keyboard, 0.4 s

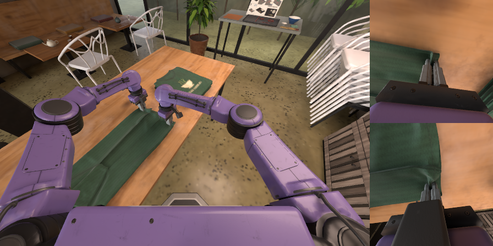R -89 574 420, 0 100 0, 53 0 85, 6. L -264 573 529, 0 100 0, 53 0 85, 8. Base. Head 0 54. Camera 592, 0 81 58, 100 0 0

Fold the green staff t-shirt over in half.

R> a5 r26 s8 k2 j1 x1 L> a5 r27 s8 k2 j1 x2
